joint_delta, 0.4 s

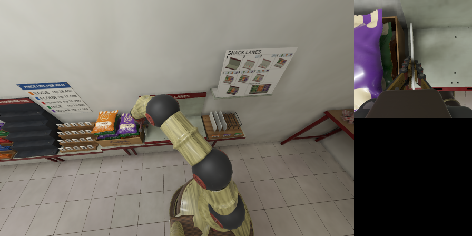R joints -37 33 28 77 -17 30 51, 620 396 943, 26 1 -97, 0 -100 -1, 4. Torso joints 306. Base. Head -6 53. Camera 53 190 1789, 60 -6 -80, -10 -100 0

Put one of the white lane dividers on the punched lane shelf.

R500504503498496494504496
